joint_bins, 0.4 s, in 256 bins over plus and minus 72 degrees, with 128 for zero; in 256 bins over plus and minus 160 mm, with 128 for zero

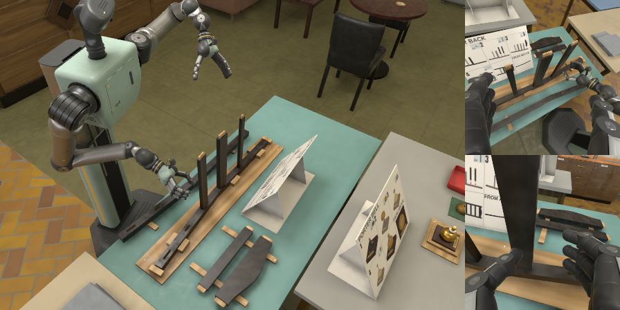R joints -29 1 -36 125 45 -19 60, 452 -123 183, 92 -12 -38, -5 -98 18, 55, tips 0 -37 145, 23 36 147, 0 36 147, -23 36 147. L joints 75 90 -37 138 -64 28 -158, 422 233 527, 42 -60 -68, -74 -66 13, 126, tips 0 76 145, 23 -74 147, 0 -74 147, -23 -74 147. Torso joints 760. Base. Camera 914 -978 1375, -21 67 -71, 94 33 3

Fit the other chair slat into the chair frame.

137 131 141 132 134 85 99 113 128 128 128 128 128 128 128 128 128 128 128 128 128 128 128 128 128 128 128 255 128 128 128 128 128 128 128 128 128 128 128 128 129 128 128 128
